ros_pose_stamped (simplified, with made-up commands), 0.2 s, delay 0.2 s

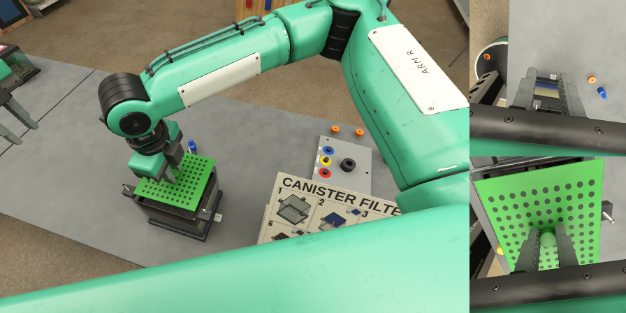R 392 76 204, 2 -8 -100, 89 -45 5, 20. L 470 332 316, -1 0 -100, 88 -48 -1, 28. Base. Camera 125 -11 634, 55 -11 -83, -19 -98 0
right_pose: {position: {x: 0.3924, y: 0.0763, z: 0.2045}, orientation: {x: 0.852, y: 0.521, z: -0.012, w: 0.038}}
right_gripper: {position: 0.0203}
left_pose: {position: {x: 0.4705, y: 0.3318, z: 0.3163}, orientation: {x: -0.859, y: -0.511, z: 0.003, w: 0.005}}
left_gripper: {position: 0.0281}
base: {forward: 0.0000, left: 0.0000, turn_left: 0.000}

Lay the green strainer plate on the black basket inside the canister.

right_pose: {position: {x: 0.3899, y: 0.0857, z: 0.1802}, orientation: {x: 0.853, y: 0.522, z: -0.007, w: 0.017}}
right_gripper: {position: 0.0120}
left_pose: {position: {x: 0.4707, y: 0.3312, z: 0.3165}, orientation: {x: -0.859, y: -0.511, z: 0.003, w: 0.005}}
base: {forward: 0.0000, left: -0.0002, turn_left: 0.000}
